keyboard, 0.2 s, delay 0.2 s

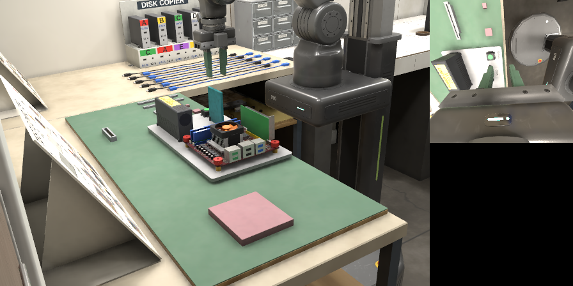R -15 332 1247, -1 100 0, 87 1 49, 35. Base. Camera 483, -2 41 91, 100 6 0

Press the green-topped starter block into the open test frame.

> d9 r18 w5 z75
